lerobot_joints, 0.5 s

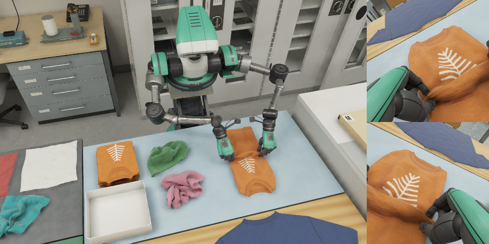R joints 86 14 -75 85 41 -72 75, 617 92 817, 0 25 -97, 100 0 0, 0, tips 17 39 123, 17 57 124, 7 45 63, -11 42 56, -22 41 51. L joints 93 65 -84 100 71 -50 45, 616 249 816, -2 -24 -97, -100 0 2, 0, tips 17 -40 123, 17 -56 124, 6 -45 63, -10 -43 56, -22 -42 51. Torso joints 146. Base. Camera 1527 -327 2077, -69 13 -71, 19 98 -1
{"right_j1.pos": 86.2, "right_j2.pos": 13.6, "right_j3.pos": -74.9, "right_j4.pos": 84.5, "right_j5.pos": 41.0, "right_j6.pos": -72.2, "right_j7.pos": 74.6, "right_grip.pos": 0, "right_thumb_x.pos": 16.6, "right_thumb_y.pos": 39.0, "right_thumb_z.pos": 123.1, "right_index_x.pos": 16.5, "right_index_y.pos": 57.0, "right_index_z.pos": 124.1, "right_middle_x.pos": 6.8, "right_middle_y.pos": 44.7, "right_middle_z.pos": 63.0, "right_ring_x.pos": -10.5, "right_ring_y.pos": 42.5, "right_ring_z.pos": 56.0, "right_little_x.pos": -22.0, "right_little_y.pos": 41.4, "right_little_z.pos": 50.9, "left_j1.pos": 93.4, "left_j2.pos": 65.3, "left_j3.pos": -83.7, "left_j4.pos": 100.3, "left_j5.pos": 71.2, "left_j6.pos": -50.5, "left_j7.pos": 45.0, "left_grip.pos": 0, "left_thumb_x.pos": 16.7, "left_thumb_y.pos": -40.2, "left_thumb_z.pos": 122.5, "left_index_x.pos": 16.7, "left_index_y.pos": -56.0, "left_index_z.pos": 123.9, "left_middle_x.pos": 6.4, "left_middle_y.pos": -44.7, "left_middle_z.pos": 63.1, "left_ring_x.pos": -10.1, "left_ring_y.pos": -43.2, "left_ring_z.pos": 56.1, "left_little_x.pos": -21.8, "left_little_y.pos": -42.0, "left_little_z.pos": 51.2, "t1.pos": 145.6, "forward.pos": 0.0, "left.pos": 0.0, "turn_left.pos": 0.0}

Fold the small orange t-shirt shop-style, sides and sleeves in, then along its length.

{"right_j1.pos": 88.2, "right_j2.pos": 13.3, "right_j3.pos": -72.9, "right_j4.pos": 85.0, "right_j5.pos": 43.0, "right_j6.pos": -75.0, "right_j7.pos": 73.4, "right_grip.pos": 0, "right_thumb_x.pos": 19.7, "right_thumb_y.pos": 72.8, "right_thumb_z.pos": 104.9, "right_index_x.pos": 22.6, "right_index_y.pos": 24.8, "right_index_z.pos": 105.9, "right_middle_x.pos": 6.8, "right_middle_y.pos": 44.8, "right_middle_z.pos": 63.0, "right_ring_x.pos": -10.7, "right_ring_y.pos": 42.7, "right_ring_z.pos": 55.8, "right_little_x.pos": -21.3, "right_little_y.pos": 40.6, "right_little_z.pos": 51.6, "left_j1.pos": 95.5, "left_j2.pos": 65.5, "left_j3.pos": -81.7, "left_j4.pos": 100.7, "left_j5.pos": 73.5, "left_j6.pos": -54.1, "left_j7.pos": 43.8, "left_grip.pos": 0, "left_thumb_x.pos": 19.7, "left_thumb_y.pos": -73.1, "left_thumb_z.pos": 104.6, "left_index_x.pos": 23.6, "left_index_y.pos": -23.6, "left_index_z.pos": 105.1, "left_middle_x.pos": 6.4, "left_middle_y.pos": -44.8, "left_middle_z.pos": 63.1, "left_ring_x.pos": -10.4, "left_ring_y.pos": -42.7, "left_ring_z.pos": 56.3, "left_little_x.pos": -21.3, "left_little_y.pos": -41.6, "left_little_z.pos": 51.2, "t1.pos": 146.0, "forward.pos": 0.2, "left.pos": 0.0, "turn_left.pos": 0.0}
